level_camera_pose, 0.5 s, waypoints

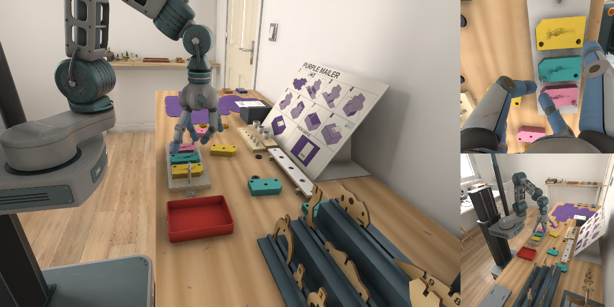R -74 306 687, 0 100 0, -82 0 58, 11, tips 0 -14 157, 99 0 155, 0 16 158, -98 0 156. Base. Camera 1186, 2 46 89, 100 -5 0
R481576422500600500418500558011t500500500i500500500m500500500r500500500 B500500500

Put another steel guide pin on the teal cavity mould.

R519575457500600500418500558013t500499500i524500483r475500483
